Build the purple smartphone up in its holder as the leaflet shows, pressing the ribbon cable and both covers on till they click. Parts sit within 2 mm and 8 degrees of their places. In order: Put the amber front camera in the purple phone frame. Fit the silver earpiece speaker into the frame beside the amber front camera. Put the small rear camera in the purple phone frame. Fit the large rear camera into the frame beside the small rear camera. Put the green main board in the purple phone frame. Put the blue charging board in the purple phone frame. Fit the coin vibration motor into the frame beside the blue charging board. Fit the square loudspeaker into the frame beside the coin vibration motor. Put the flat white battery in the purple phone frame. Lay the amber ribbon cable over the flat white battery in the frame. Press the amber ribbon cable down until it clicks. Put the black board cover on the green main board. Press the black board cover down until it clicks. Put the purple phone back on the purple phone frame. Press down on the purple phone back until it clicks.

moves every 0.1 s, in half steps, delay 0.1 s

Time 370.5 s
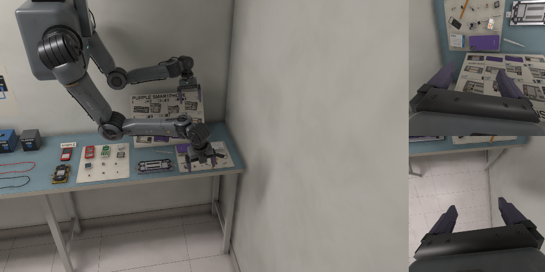C535 R503722510506597525595487527094e414674512 L486711635514598486401514497094e394672620

hold
B501496500
B503486500
B506472500
B508459500
B510449500
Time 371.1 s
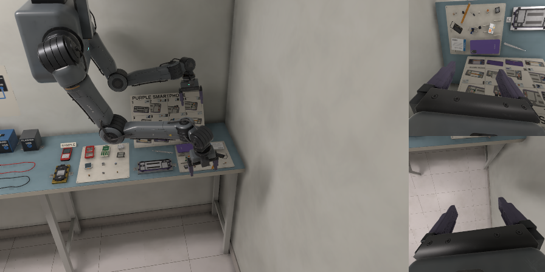C535 R508722500506597525595487527094e419674502 L491711625514598486401514497094e399672610

B511444500
B512442500
B512444500
B510450501
B508459501
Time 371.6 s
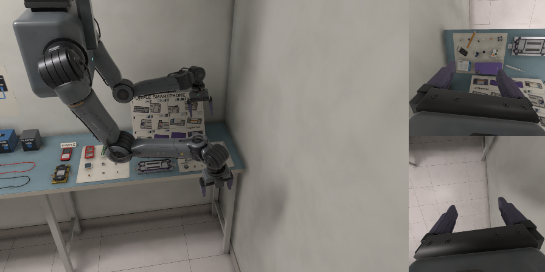C535 R521722470506597525595487527094e432674473 L504711596514598486401514497094e411672581

B506471500
B503485500
hold
hold
hold
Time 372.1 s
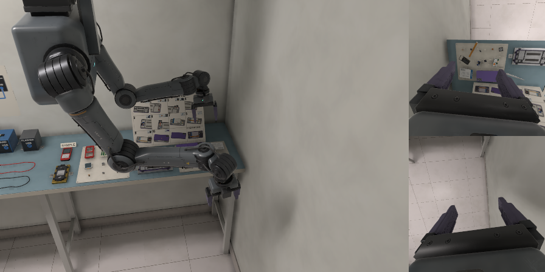C535 R524722464505597526595487527094e435674466 L507711589514598487401514496094e415672574

hold
hold
hold
hold
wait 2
L496496502501508498500e490506493
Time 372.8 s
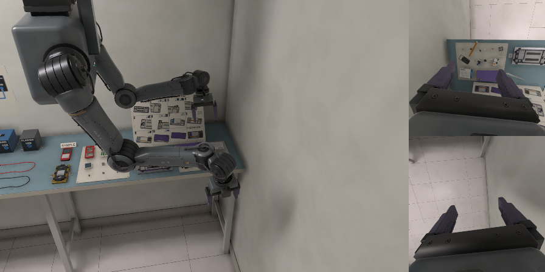C535 R524722464506597525595487527094e435674466 L507711589514598486401514496094e415672574

L490492503505516496500e482508494
L480488503510530493500
L474482505514546488500
L468478506517556488500
L465474506520560487500
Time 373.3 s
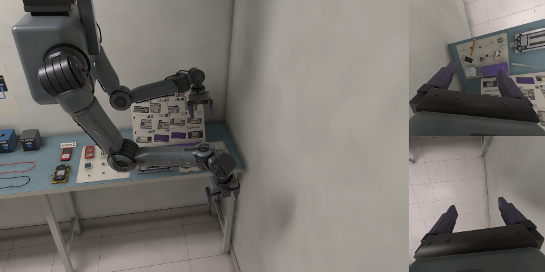C535 R524722464506597525595487527094e435674466 L502707590518598491405520526094e409675573

L462472507521564489500
L462474507523564490500
L464474508524562491500
L464474508526562492500
L465474506525560494500
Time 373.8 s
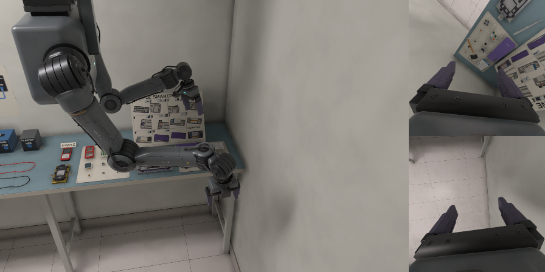C535 R524722464506597525595487527094e435674466 L491699592526597501446514583094e394679573

L468476506524554495500e465506503
L475482503518542496500e472506504
L482488504514530498500e482504501
L492492501508516499500
L496496502503508500500
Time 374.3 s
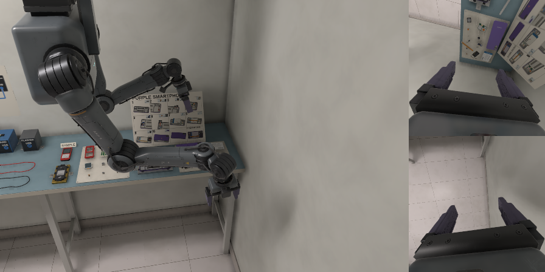C535 R524722463506597525595487527094e435674466 L485694593530595506479500598094e388680573

hold
hold
hold
R500502500 L500502500
R500510500e500510500 L500510500e499510504
R500522500e500524500 L500522500e499524504
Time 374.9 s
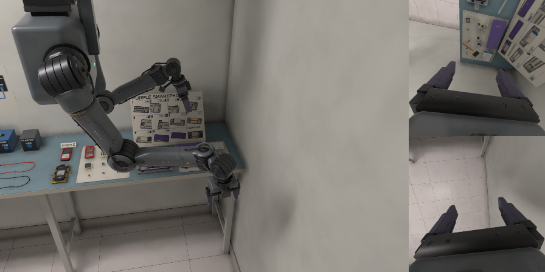C535 R524723463506597525595487527094e435675466 L485695593530595506480500598094e388681573

R499534502e500536500 L498534499e500536500
R500542500e500540500 L500542500e498540499
R500552500e499540504 L500550500e496542502
R500550500e499540504 L500550500e496540502
R500542500e500540500 L500544500e498540499
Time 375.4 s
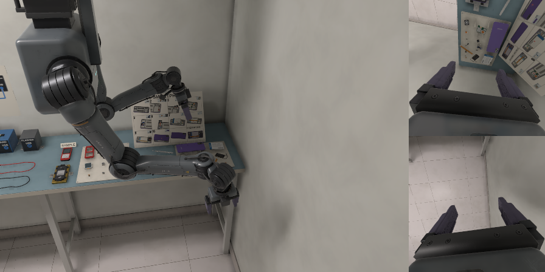C535 R524735464505597525595488527094e435685466 L484708593530595506480500598094e387692573

R500538500e500540500 L500538500e500540500
R500538500e500540500 L500538500e500540500
R499538502e500540500 L500538500e500540500
R500538500e500540500 L500538500e500540500
R501540498e500540500 L500540500e500540500
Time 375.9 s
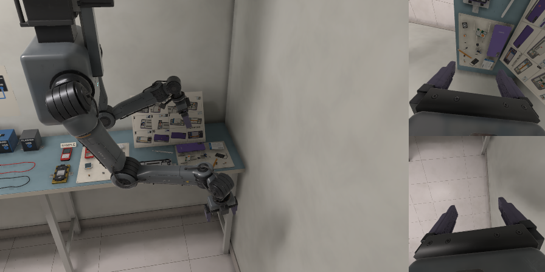C535 R524746464506597525595487527094e435697466 L484719593530595506480501598094e387703573

R500542500e500540500 L500540500e500540500
R499540502e500540500 L500540500e500540500
R502538501e500540500 L500538500e503540500
R500538500e500540500 L500538500e500540500
R500538500e501540498 L500538500e502540501
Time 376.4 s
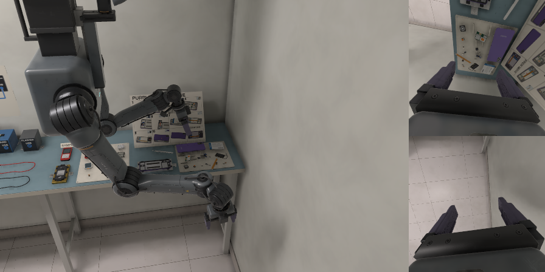C535 R524757464506597525595487527094e435708466 L484730593530595506480500598094e387714573

R500538500e501540498 L500540500e500540500
R500538500e500540500 L500538500e501540498
R500532500e500540497 L500532500e504540498
R500522500e499534494 L500522500e506534499
R501510498 Le504516501
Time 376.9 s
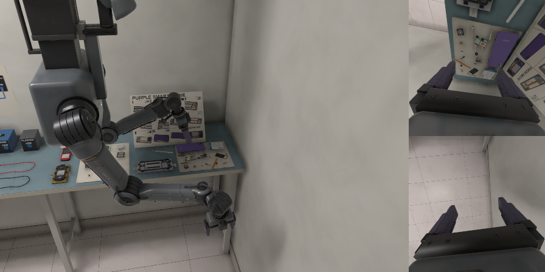C535 R524767464506597525595487527094e435719466 L484739593530595506480500598094e387725573

hold
hold
hold
hold
L510506500501498498460
L524512498501496498460
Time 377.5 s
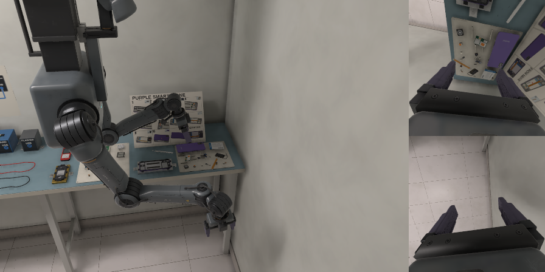C535 R524767463506597525595487527094e435719466 L485739593530595506480500598094e388725573

L542522497501492498460
L564532496502486497500
L585540494504482495460
L598546494504480495460
R500500500 L603550493502480494460
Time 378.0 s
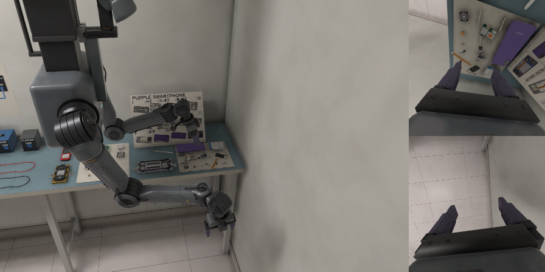C535 R524767464506597525595487527094e435719466 L501748592532594512468498595055e400722585

L604550491500480493467
L604552491502478491500
L603550490503478492500
L592548492503482492500
L576544492502486491500
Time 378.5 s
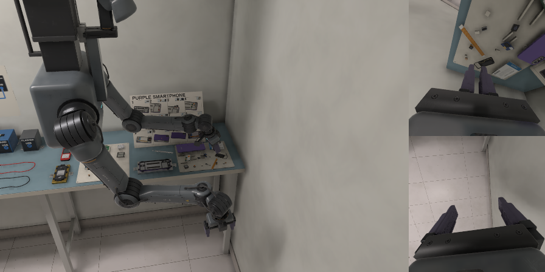C535 R524767464506597525595487527094e435719466 L530762590533592521450498587015e423711587

L548542493501492496500
L522538497500496497500
L507526498
L500514497
L502506497
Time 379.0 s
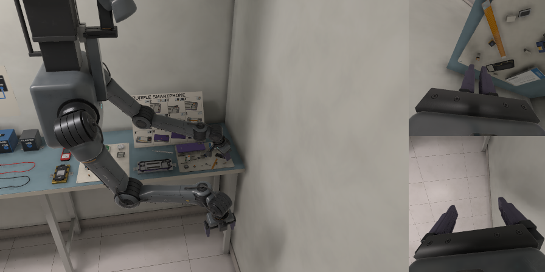C535 R524767464506597525595487527094e435719466 L539771589535591524445500583015e431706583

hold
hold
hold
hold
L498506499
L498514499501500498500
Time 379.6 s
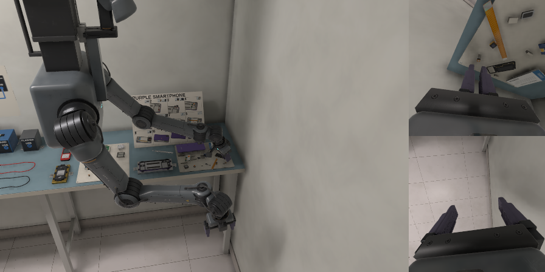C535 R524767464506597525595487527094e435719466 L539772589535591523445500583015e431706583

L498518499
L500516500
L502512501
L502508501
hold
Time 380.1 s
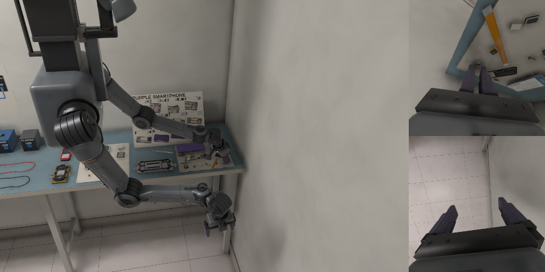C535 R524767464506597525595487527094e435719466 L539776589536590524445500583015e431706582

hold
L500498500500500500492
hold
hold
hold
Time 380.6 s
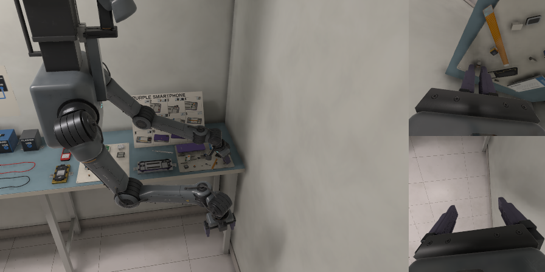C535 R524767464506597525595487527094e435719466 L539776589536590524445500583013e431706582

hold
hold
hold
hold
L500488500
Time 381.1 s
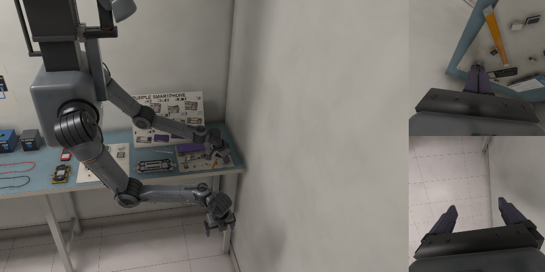C535 R524767464506597525595487527094e435719466 L539776589536590524445500583007e431706582

L497474500
L491460498499502502500
L478454496499502504500
L456466492500506507500
L431486485497510510500
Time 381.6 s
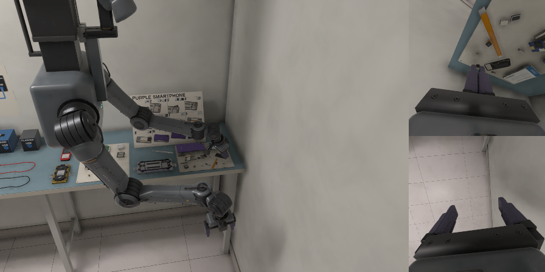C535 R524767464506597525595487527094e435719466 L534766588534591523447499585007e425710585

L403500479495512516500
L387504477493514520500
L381504475493516520500
L377502474493518520500
L375502473493518520500
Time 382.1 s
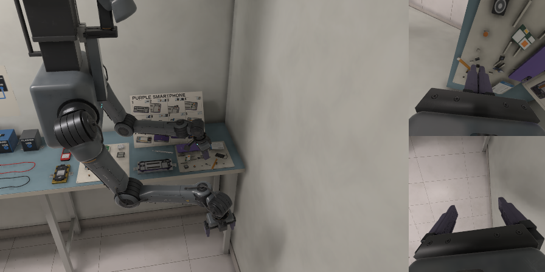C535 R524767464505597525595487527094e435719466 L503766582521597513460496592007e402721584

L377504474491518521500
L378504475491518521500
L381504475491516518500
L397506477491514516500
L420510482493512512500
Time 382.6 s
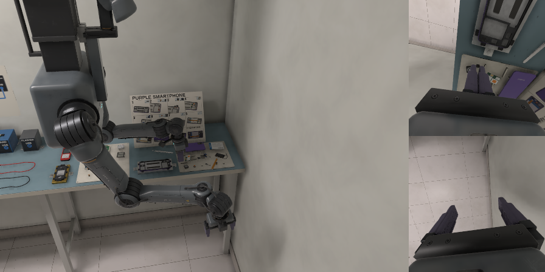C535 R524767464505597525595488527094e435719466 L471767575506600503476498597007e378726576

L448522489496508509500
L473530492
L490524497
L497516500499500502500
hold
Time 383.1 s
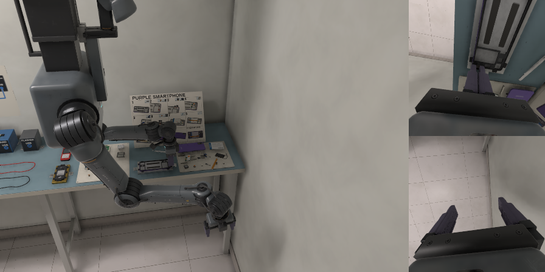C535 R524767464506597525595487527094e435719466 L463772574501600501479500598007e372726574

hold
hold
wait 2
L503504500
L503506500500500503500
L500506500
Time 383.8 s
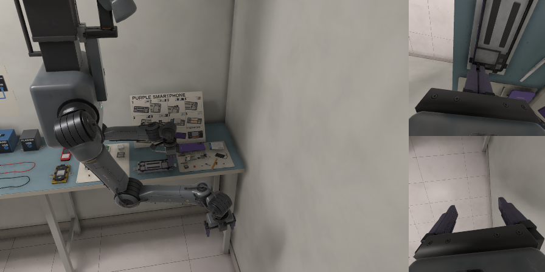C535 R524767464506597525595487527094e435719466 L463773574501600500479500598007e373726574

L500504500499500502500
hold
hold
L502500501
hold
L502502501
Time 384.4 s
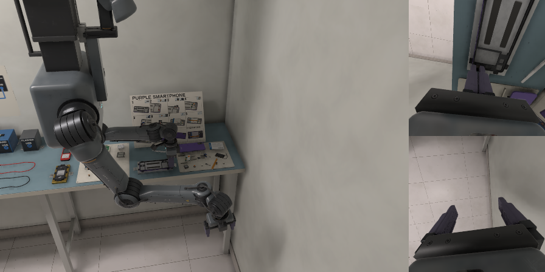C535 R524767464506597525595487527094e435719466 L463774574500600500479500598007e373726573

hold
hold
hold
hold
L500500500500500500507
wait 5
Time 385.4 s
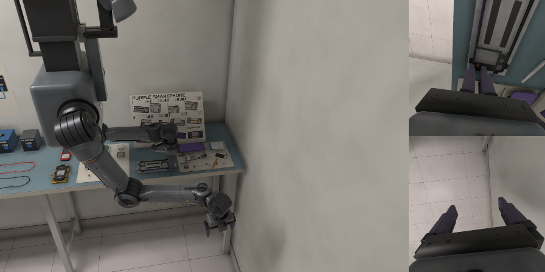C535 R524767464506597525595487527094e435719466 L463774574500600500479500598014e373726573

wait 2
L502490501
L503478500500502500500
L512468501500506497500
L522466504498510496500e519500482
L540476507496518492500
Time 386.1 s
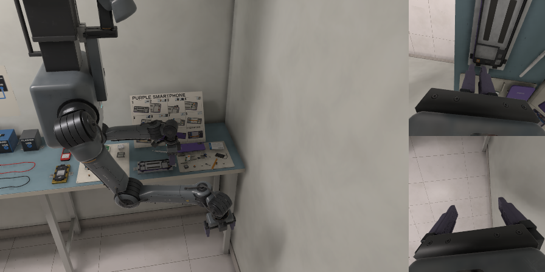C535 R524767464506597525595487527094e435719466 L466768574501600499483501599014e376726572

L558490509492526487500
L580496513492536481500
L595498517493544477500
L604498519495548474500
L592498515495542476500
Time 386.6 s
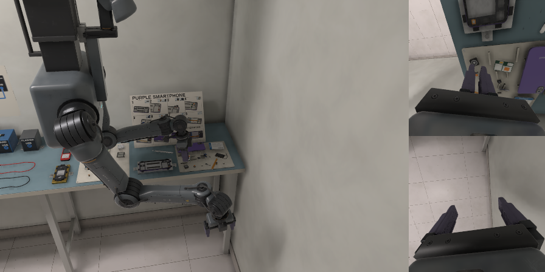C535 R524767463506597525595487527094e435719466 L489766578518598489520508598014e392724563

L551500509498522486500
hold
hold
hold
L509500502501504498500
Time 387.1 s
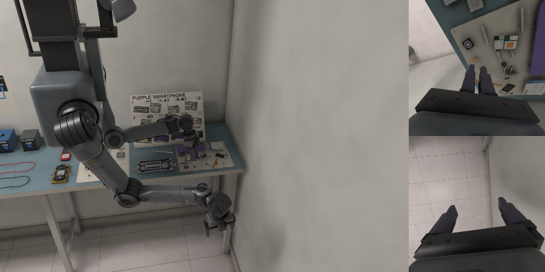C535 R524767464506597525595487527094e435719466 L495766579522596486530507595014e397722562

L518504503504508495500
L531508509506514492500
L544512511507522488500
L552512511508526486500
L552512511508524486500
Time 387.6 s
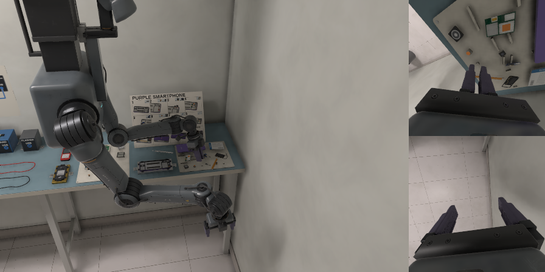C535 R524767464506597525595487527094e435719466 L505769581528595487546499589014e402721567

L541512509503518490500
L529510505496512492500
L517506500490506493500
L510504497488502496500
L504504498
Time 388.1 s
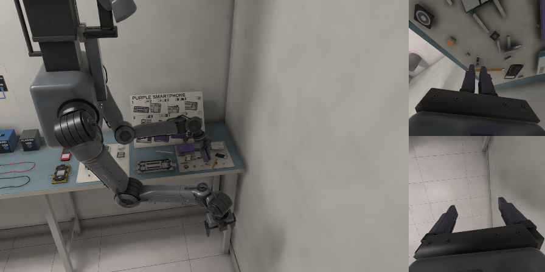C535 R524767464506597525595487527094e435719466 L512771582534592480555499584014e409719568

L503502500496500499500
hold
hold
hold
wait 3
L500506500
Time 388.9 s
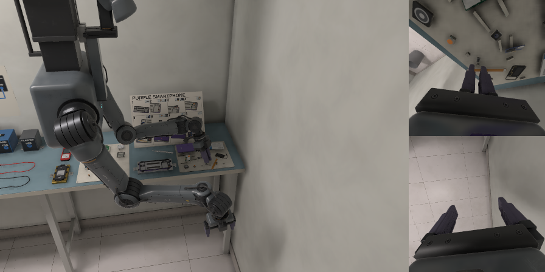C535 R524767464506597525595487527094e435719466 L513772582534591478555500584014e410719567

L499514502500500497500
L499518502
L497520500
L500514500
L500508500
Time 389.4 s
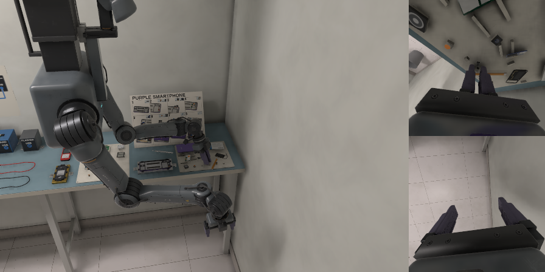C535 R524767464506597525595487527094e435719466 L512776582535591478555500584014e409719568

hold
hold
L500500500500500500493
hold
hold
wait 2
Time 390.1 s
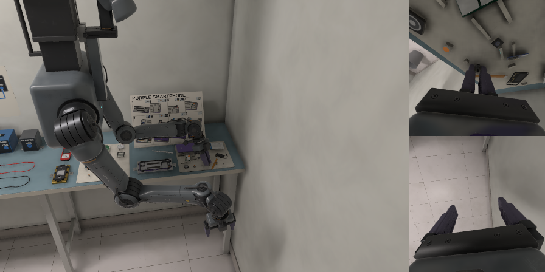C535 R524767464506597525595487527094e435719466 L512776582535591478555500584007e409719568

hold
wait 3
Le500500513
Le501502521
L500492503
L500482500
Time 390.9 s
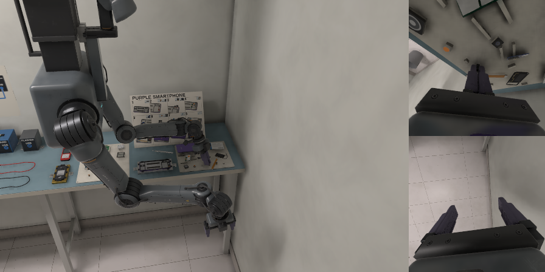C535 R524767464506597525595487527094e435719466 L512776582535591478555499584006e408720571

L498468499499498502500
L494454498498492503500
L486456499495480506500
L470476500492466514500e487504488
L457492497491452521500e474508495
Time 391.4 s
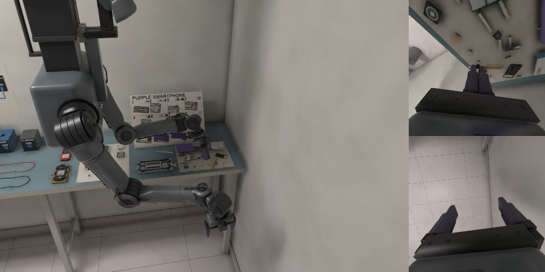C535 R524767463506597525595487527094e435719466 L510766582534592479545504589006e408720566

L450500500490442523500e462512491
L447502497491436521500
L446502499491434521500
L447502500493434520500
L448502499495434519500
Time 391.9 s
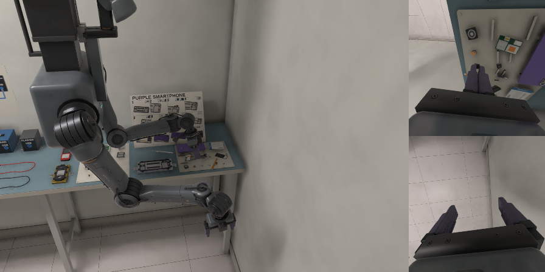C535 R524767463505597525595487527094e435719466 L496766582524596488486515598006e396723565

L446502499497434518500
L446500499498434516500
L446500499499434514500
L448502499500432513500
L448502499502432511500
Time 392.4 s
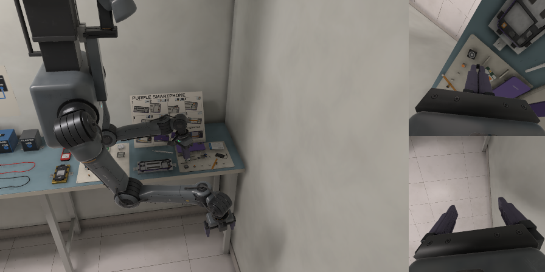C535 R524767464506597525595487527094e435719466 L481766582513599498428511569006e383725573

L446500499503432510500
L446500499506432509500
L446500499506432509500e472498544
L450502500505434506500
L454504498506440505500
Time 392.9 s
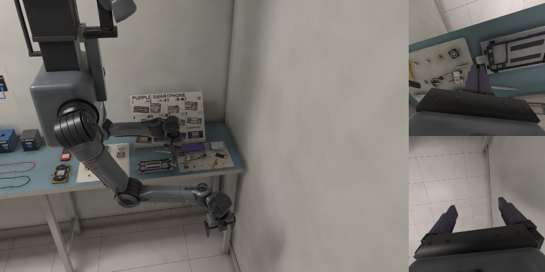C535 R524767464506597525595487527094e435719466 L466766581502600508401502510006e375725586

L466512499508454503500
L480524500506472502500
L490526500502488501500
L496520499500496500500
L500510500
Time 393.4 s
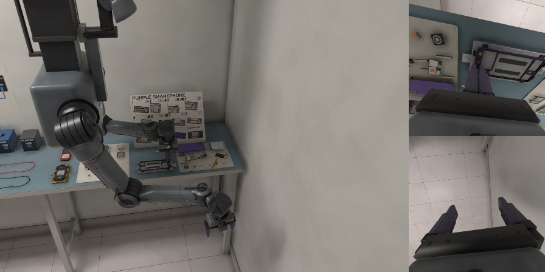C535 R524767463506597525595487527094e435719466 L459771581497599513402500480006e372724591

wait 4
L500500500
hold
hold
L500504500502500501500
L502508501504500501500
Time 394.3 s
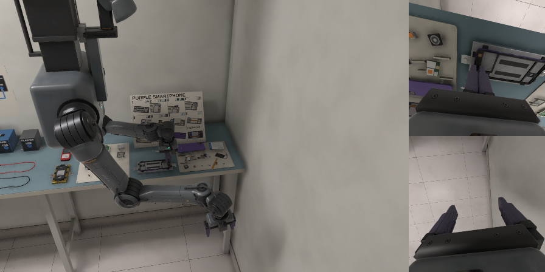C535 R524767464506597525595487527094e435719466 L459772581497599513402500480006e372724591

L502506501504500501500
hold
L498502499
hold
hold
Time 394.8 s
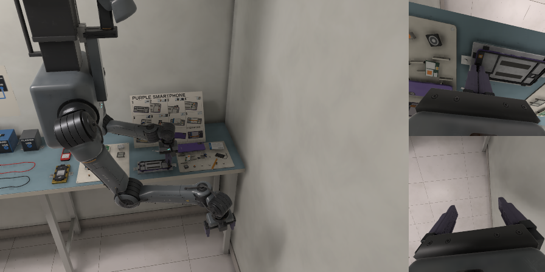C535 R524767464506597525595487527094e435719466 L459773581497599515402500480006e373724592

L499500502
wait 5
L500500500500500500507
hold
hold
hold
hold
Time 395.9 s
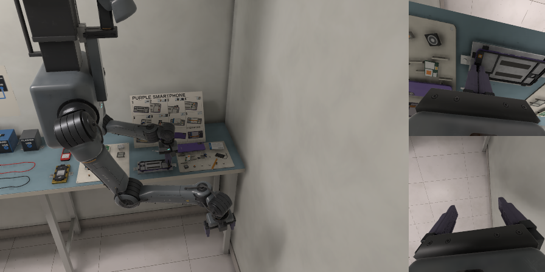C535 R524767464506597525595487527094e435719466 L459773582497599515402500480012e373724592

hold
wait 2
L500490500
L503478500500502500504
L514468501498510499500
L526468502498520499500
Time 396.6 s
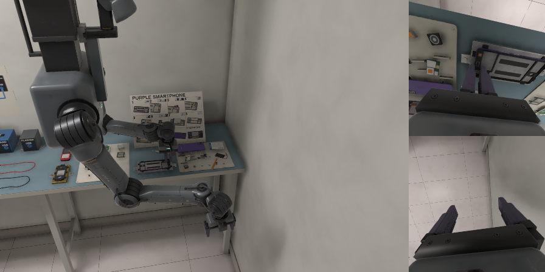C535 R524767464506597525595487527094e435719466 L459770582497599515402500481013e374724593

L546478502498534496500
L563492503498546493500
L576498502499556492500
L583500503499562492500
L588500504502564491500
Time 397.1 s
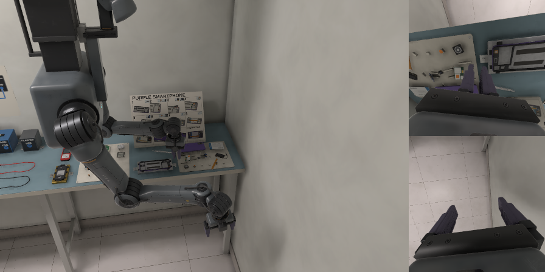C535 R524767464506597525595487527094e435719466 L475766582508599512403505522017e384725585

L588498504504564488500
L586498505507564488500
L585498504508564489500
L588496504510564487500
L588496504511564486500
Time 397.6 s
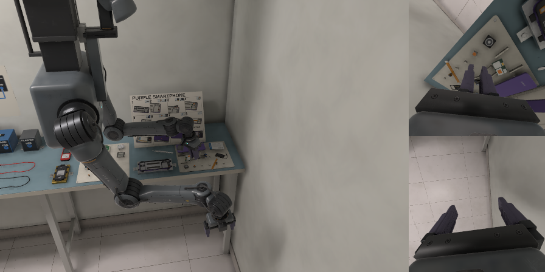C535 R524767464506597525595487527094e435719466 L500766583524597507435510575017e398723581

L585498504514562485500
L582498504516560485500
L574500506515552486500e551476536
L562502504513544490500
L540512503510530493500
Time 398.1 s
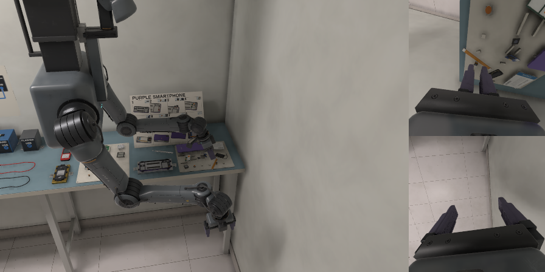C535 R524767464506597525595487527094e435719466 L522766584539592503486503599017e413717587

L522522501506516495500
L507522500
L503512500
hold
hold
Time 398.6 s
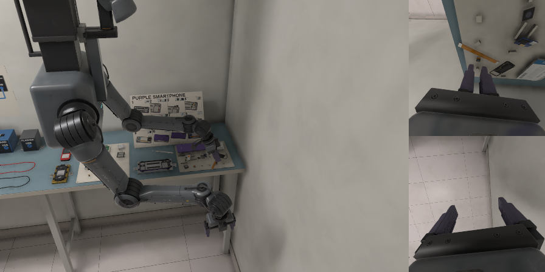C535 R524767464506597525595487527094e435719466 L527770584542591502497499600017e415715590

hold
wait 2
L500506500500500497500
L497512500
L497516500500500497500
L500518500
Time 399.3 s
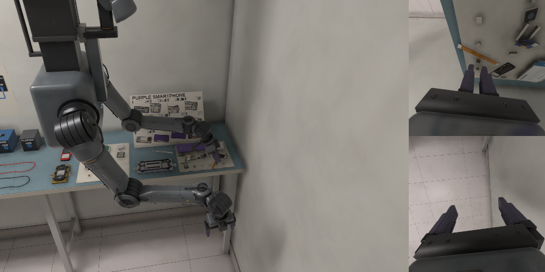C535 R524767464506597525595487527094e435719466 L526772584543590502497500600017e414716590

L500514500501500498500
L500508500
hold
hold
L501500498498500499491
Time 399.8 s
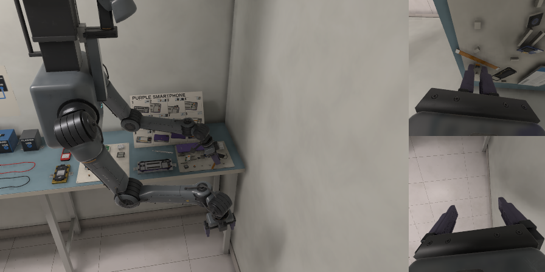C535 R524767464506597525595487527094e435719466 L526774584544590502497499600017e413716591

hold
L500500500500500500500
hold
hold
hold
